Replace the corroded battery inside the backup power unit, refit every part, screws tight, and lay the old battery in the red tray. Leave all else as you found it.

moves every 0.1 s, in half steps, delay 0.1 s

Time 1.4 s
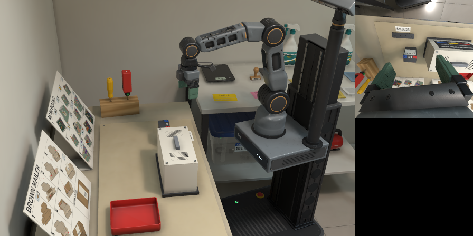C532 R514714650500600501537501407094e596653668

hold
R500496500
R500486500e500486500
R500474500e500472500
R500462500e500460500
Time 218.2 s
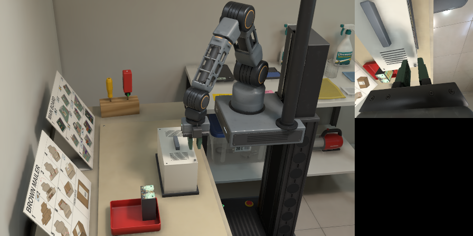C532 R518732583501600500599499513020e557622632

R490500616
R490502616
R490504616
R491510614501500501500
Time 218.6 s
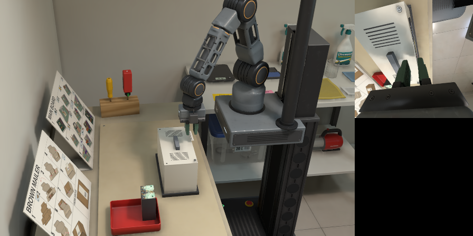C532 R516732608501600500599499513020e560618644

R490520613
R490532610
R490542607
R490556602
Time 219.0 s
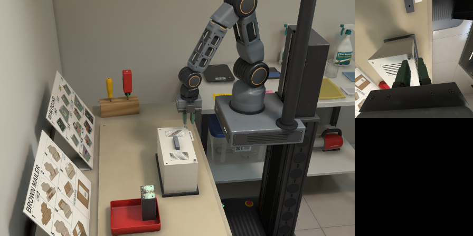C532 R515736628500600499599500513020e559617649

R490566596
R493574590
R492576586
R492576583
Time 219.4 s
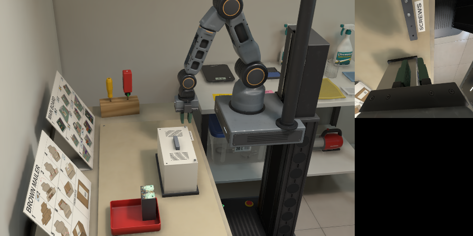C532 R513751650501600499599499513020e542623655

R492576578
R493574559
R495568535
R498552516
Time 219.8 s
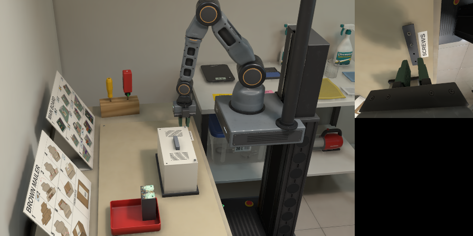C532 R512766664501600499599499513020e527634663

R500534506501500501500
R500518500
hold
hold
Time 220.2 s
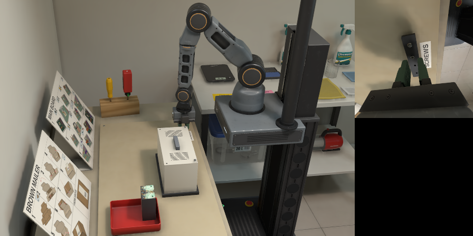C532 R512772665500600500599500513020e523638664

hold
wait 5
R500508500499500499500
R499516499499500496500
R497518500
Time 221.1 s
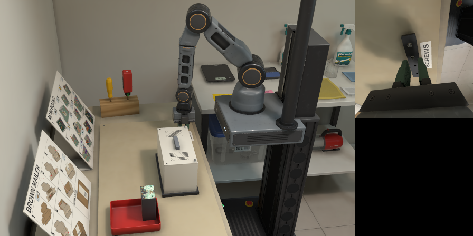C532 R512774665501600500599499514020e521640664

R499514501
R501510501
R500506500
hold
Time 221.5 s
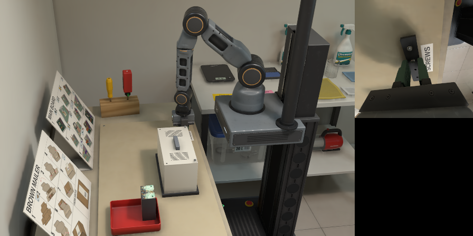C532 R512776665502600499599498514020e520642664

hold
hold
R500500500500500500480
hold
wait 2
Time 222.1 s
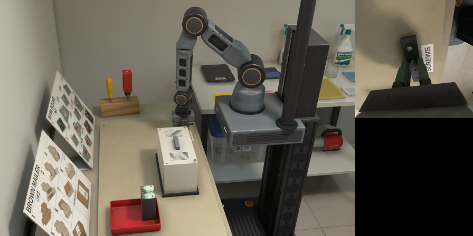C532 R511776665502600499599498514017e519642664

hold
hold
R500494500
R500482500
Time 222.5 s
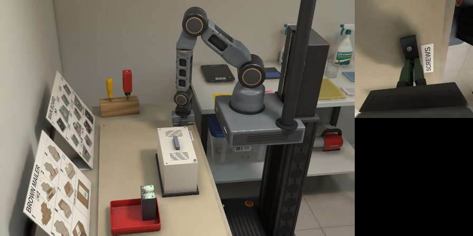C532 R511776665502600499599498514008e520642664

R500462494
R499440487
R496420473
R494408456
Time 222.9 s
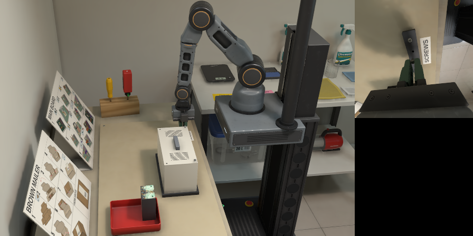C532 R511765662502600500599498513008e530632661

R492404446499500501500
R491404442
R490410435
R487418423
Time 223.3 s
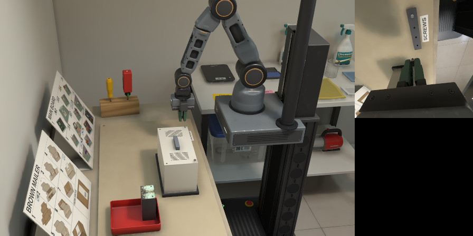C532 R509745650501600500599499513008e549620655

R484432412
R482448404
R482466395
R482482389
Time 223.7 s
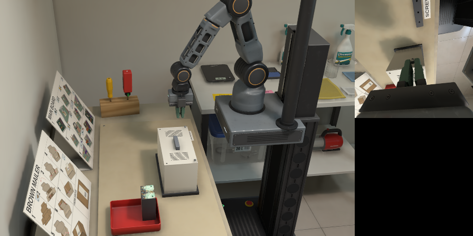C532 R506734634501600500599499513008e556618652

R482492387
R482498387
R481500385
R481502385
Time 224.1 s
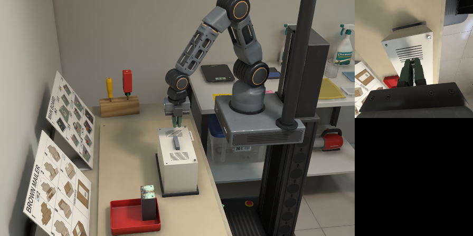C532 R502732608501600500599499513008e551622640

R481502385
R481502385
R481502385
R481502385
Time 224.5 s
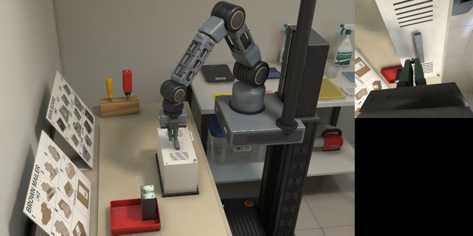C532 R498732585501600500599499513008e546628629

R482502392499500501500
R484502404
R487510426
R491522453
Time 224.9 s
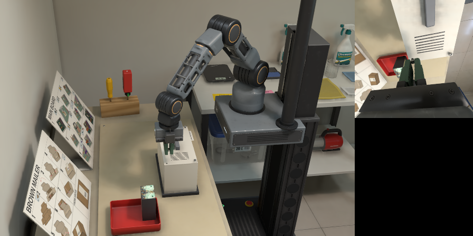C532 R495732567500600500599500513008e543635620

R495530477
R500530492
R501522499
R500510500
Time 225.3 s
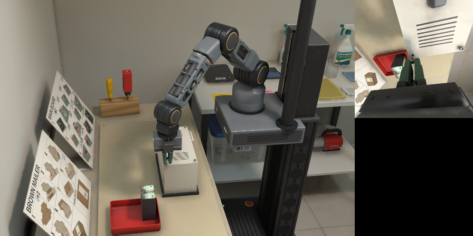C532 R494738562500600500599500513008e541641615

hold
hold
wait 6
R501504501
R501506501
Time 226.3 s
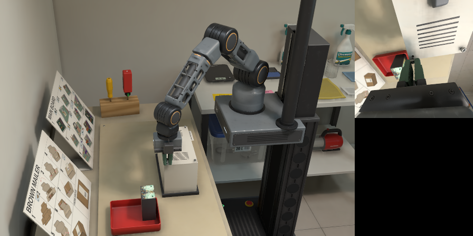C532 R494739562500600500599500513008e541641615

R501508501
R500508500
R500512500
R499514501
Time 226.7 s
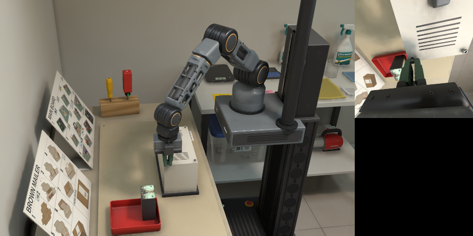C532 R494740562500600500599500513008e540641614

hold
R500502500
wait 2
R500500500500500500512
hold
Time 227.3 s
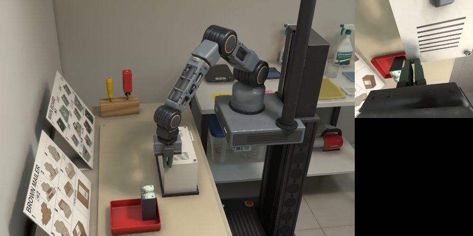C532 R494742562500600500599500513008e540642614

hold
hold
hold
hold
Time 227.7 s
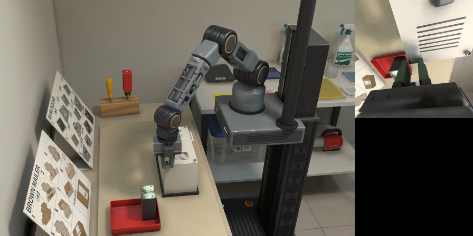C532 R494742562500600500599500513020e540642614

R500492500
R500480500
R501466504
R503452514
R505456537
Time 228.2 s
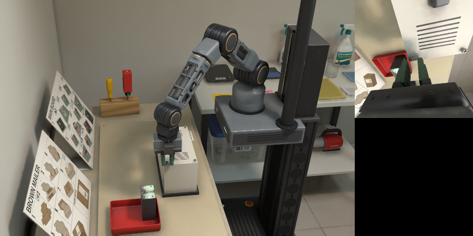C532 R494737563500600500599500513020e542639616

R509474564
R513492588
R515498605
R517500615
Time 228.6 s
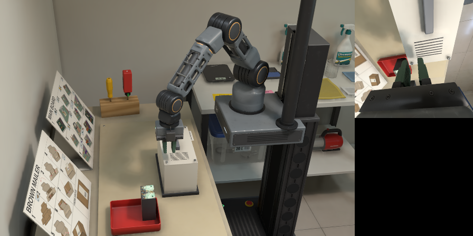C532 R496732577500600499599500513020e545630626

R517500615
R517500615
R517500615
R518500616
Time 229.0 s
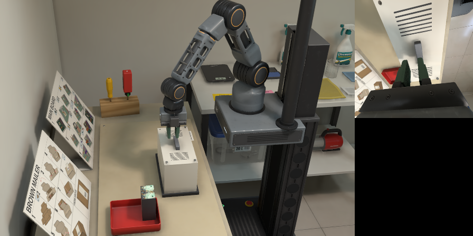C532 R499732598500600499599500513020e549624636

R517500618
R517500615
R517500618501500501500
R515506616
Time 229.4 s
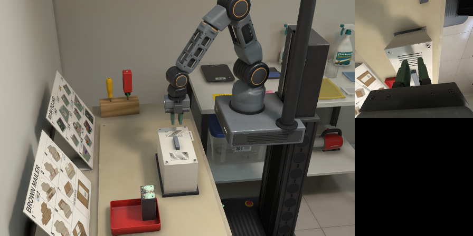C532 R503732622500600499599500513020e554619647

R515518613
R514534609
R514550603
R513568594
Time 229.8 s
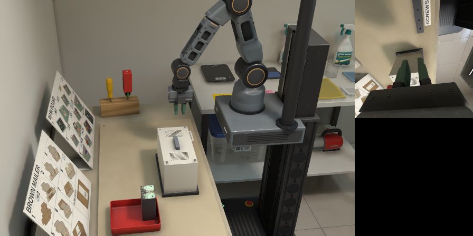C532 R507737648500600499599500513020e555618656

R510582582
R509592575503500500500
R509596569
R506594558
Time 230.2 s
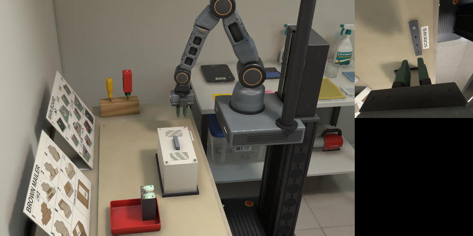C532 R509751663500600499599500513020e542623661

R504586541
R502570523
R501550510
R500528503
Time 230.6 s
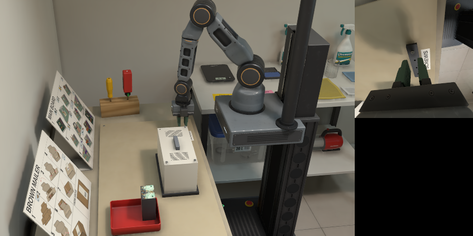C532 R511770672500600499599500513020e525637670

hold
hold
hold
hold
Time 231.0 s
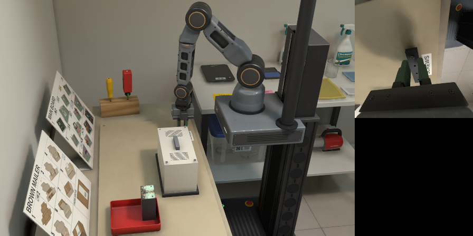C532 R511772672500600500599500513020e523639670

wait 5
R499510499
R499518499
R499518499
R499512499500500500500
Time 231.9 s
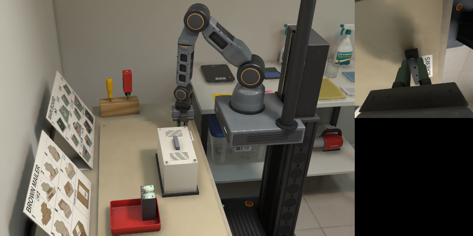C532 R510775672500600500599500513020e522640670

R500508500
R499506501
hold
R500502500
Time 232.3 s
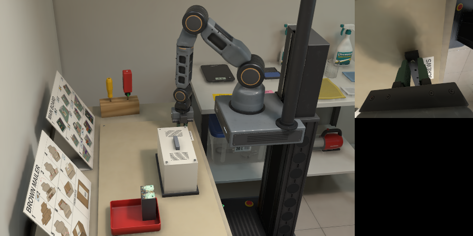C532 R510776672500600500599500513020e520642670

R501500499500500500480
hold
R500500500
hold
hold
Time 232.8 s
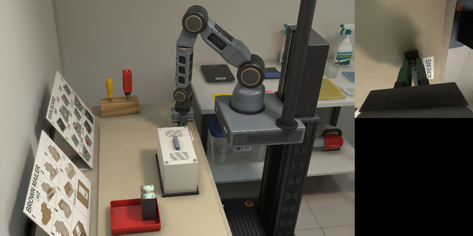C532 R510777672500600500599500513009e520642670

hold
R500498500
R500488500
R500472497
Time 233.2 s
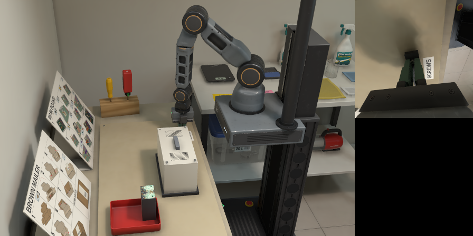C532 R510776672500600500599500513008e521641670

R493450484
R486434469
R477426447
R469424430
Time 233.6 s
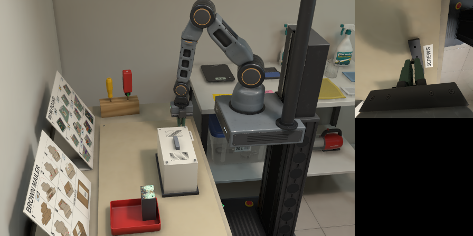C532 R508765668500600500599500513008e527634666

R464424420
R464422417
R466422419497500500500
R463426419
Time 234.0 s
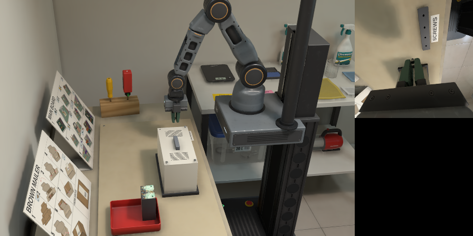C532 R501749652500600501599500513008e540625656

R460436413
R459448406
R459470406
R459486409
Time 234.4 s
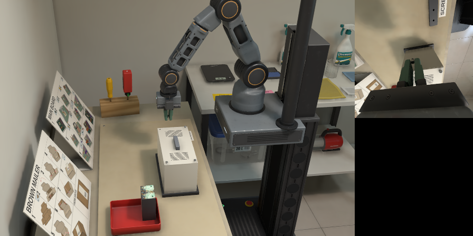C532 R493736633500600500599500513008e547622650

R466498425
R477504447
R489512474
R496518493
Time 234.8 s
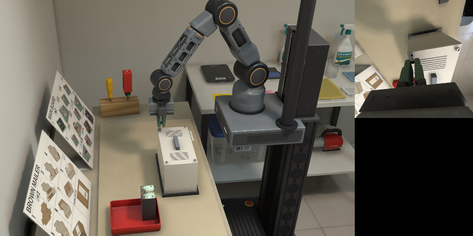C532 R487736620500600500599500513008e542625643

R499514499
hold
hold
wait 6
R500504503
